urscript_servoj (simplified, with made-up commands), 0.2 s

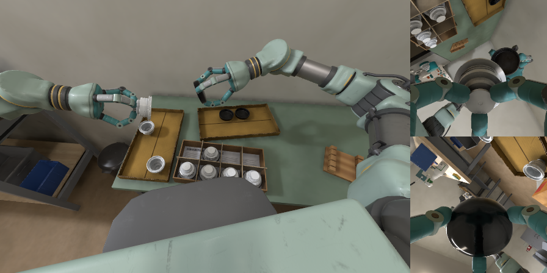R joints 77 52 -76 101 -56 57 2, 497 -82 279, 0 93 -36, -98 -6 -17, 68, tips 0 -41 146, 37 22 146, -36 22 146. L joints 84 62 -87 110 -46 54 3, 450 117 285, -1 -94 -35, 100 -2 4, 23, tips 0 22 132, 17 -9 132, -16 -8 131. Torso joints 388. Base. Camera 97 -13 592, 57 -11 -81, -19 -98 0
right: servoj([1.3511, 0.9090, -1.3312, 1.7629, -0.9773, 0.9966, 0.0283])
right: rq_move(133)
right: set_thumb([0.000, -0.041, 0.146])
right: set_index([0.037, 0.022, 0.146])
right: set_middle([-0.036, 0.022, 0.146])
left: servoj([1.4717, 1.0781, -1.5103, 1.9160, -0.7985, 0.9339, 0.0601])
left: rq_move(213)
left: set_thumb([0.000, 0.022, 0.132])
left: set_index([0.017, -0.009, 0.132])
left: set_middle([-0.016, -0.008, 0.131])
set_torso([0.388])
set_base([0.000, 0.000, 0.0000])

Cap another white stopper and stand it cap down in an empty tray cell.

right: servoj([1.1974, 0.9364, -1.2019, 1.8709, -0.7166, 0.8390, 0.0333])
right: rq_move(160)
right: set_thumb([0.000, -0.004, 0.130])
right: set_index([-0.009, -0.005, 0.119])
right: set_middle([0.008, -0.005, 0.120])
left: servoj([1.3059, 1.0301, -1.3684, 1.8977, -0.5182, 0.8455, -0.1021])
left: rq_move(240)
left: set_thumb([0.000, 0.009, 0.124])
left: set_index([0.001, 0.001, 0.121])
left: set_middle([0.000, 0.001, 0.118])
set_base([0.000, 0.000, 0.0003])
